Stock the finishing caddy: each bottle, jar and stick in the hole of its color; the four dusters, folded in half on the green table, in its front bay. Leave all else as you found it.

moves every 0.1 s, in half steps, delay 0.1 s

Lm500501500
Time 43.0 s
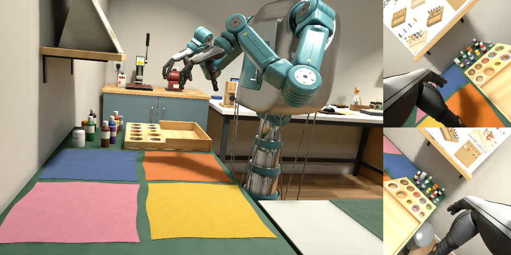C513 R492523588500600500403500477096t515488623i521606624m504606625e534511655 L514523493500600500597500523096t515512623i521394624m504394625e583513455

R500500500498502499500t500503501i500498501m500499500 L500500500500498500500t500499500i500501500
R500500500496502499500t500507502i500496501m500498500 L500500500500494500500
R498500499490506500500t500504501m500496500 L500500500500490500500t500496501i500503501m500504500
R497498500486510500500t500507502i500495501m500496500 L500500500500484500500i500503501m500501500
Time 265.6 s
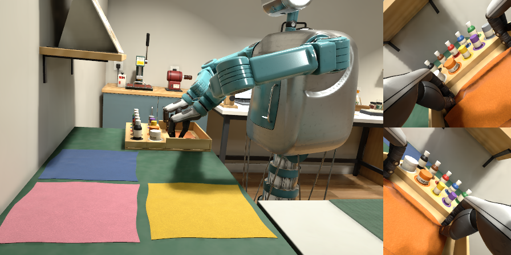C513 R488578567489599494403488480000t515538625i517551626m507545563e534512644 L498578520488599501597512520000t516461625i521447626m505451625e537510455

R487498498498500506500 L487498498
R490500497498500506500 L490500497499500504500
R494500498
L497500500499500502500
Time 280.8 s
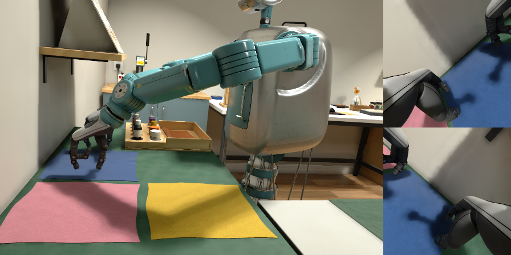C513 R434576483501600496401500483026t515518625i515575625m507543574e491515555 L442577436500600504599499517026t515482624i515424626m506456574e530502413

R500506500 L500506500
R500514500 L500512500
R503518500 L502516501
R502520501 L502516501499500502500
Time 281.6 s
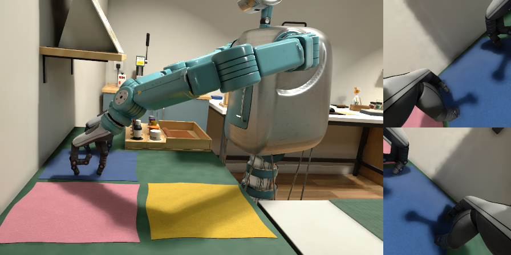C513 R434581483501600496401500483026t515518625i515575625m507543574e492518553 L443581436499600504599500517026t515482624i515424626m506456574e530505413

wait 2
L500502500
R500502500 L500504500
L500504500
R500502500 L500504500
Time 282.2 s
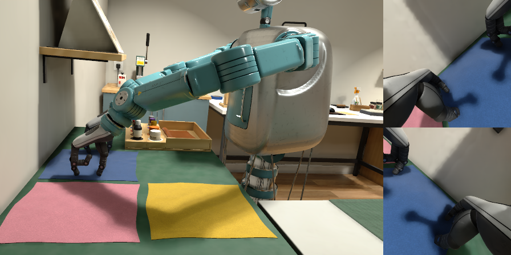C513 R434581483501600496401500483026t515518625i515575625m507543574e492518553 L442581436499600504599500517026t515482624i515424626m506456574e530505414

Li500501500
R500504500 L500506500
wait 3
Rt500505500i500496500 L502504501t500495500i500506500
hold
Ri500496500 Lt500495500
Rt500506500i500495500 Lt500495500i500507500
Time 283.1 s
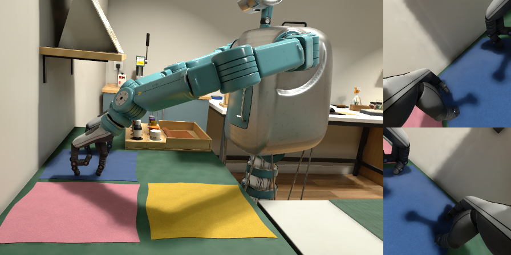C513 R435581483501600496402500483024t515519625i515574625m507543574e492518553 L442581436499600504599501517022t515479625i515426626m506457574e530505414

Ri500495500 Lt500495500i500507500
R499502502t500502499i500495500 Lt500495500i500508499
Ri500495500 L501508498t500495500i501510499
Ri500494500 Lt500495500i501509499
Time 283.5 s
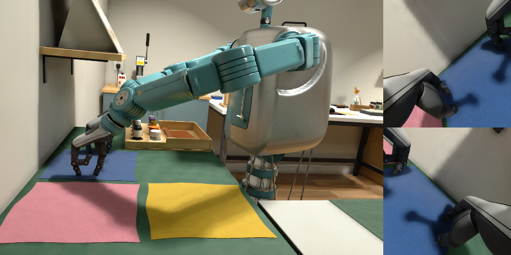C513 R435581483501600496402500483021t515521625i515569626m507543574e492518553 L442581436499600504599501517015t515474625i515430626m506457574e530505414

R499504502i500494500 L503506500t500494499i500503499
Ri500493499 L503506500t500494499
Ri500492499 Lt500494500
Rt501503500i501494499 Lt500495499i500505499
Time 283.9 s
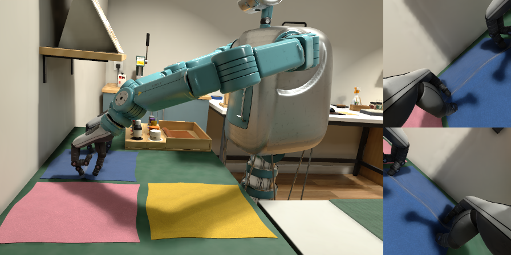C513 R434581483500600496402500483018t515522624i515566626m507543574e492518553 L443581436499600504599500517010t515471625i515436625m506456574e530505414

Rt501511498i502488496m500500497 L498504499t501488496i502513497m500500497
Rt500504501i500499500m499500500 Lt502480493i503519494
Rt500503501m500500501 Lt502483494i503516494m500500497
Rt500502500i500500501m500500501 Lt501489496i502510496m500500497
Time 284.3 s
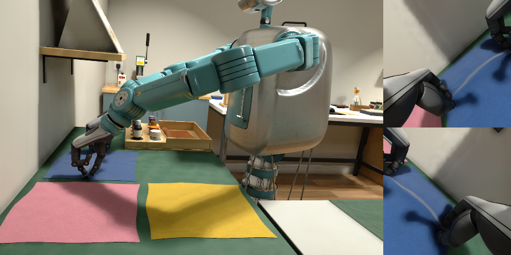C513 R435582483501600496401500483008t515527624i516557624m506543573e492518553 L442582436500600504599500517000t516461622i517447623m506456572e529505414

Rt501512497i502488496m500500497 L501502498m500500497
Rt501519494i503481493 L501504498t501489496i502511496m500500497
Rt502519494i503484493m500500497 L500504500t501488496m500500497
Rt501512496i502490496m500500497 L500506500i501512496m500500497
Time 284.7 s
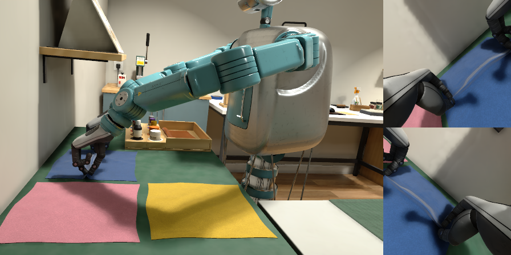C513 R434582484501600496401500483000t516535622i517549622m506543572e492518553 L442582436499600504599500517000t517460622i517447623m506456568e530505414

Rt501512496m500500497 Lt500487495i501512495m500500497
R498502499i502489496m500500497 Li502513495m500500497
R500504497t501514496i502488495m500500497 Lt501486495m500499498
R501504498m500500497 Lm500499498
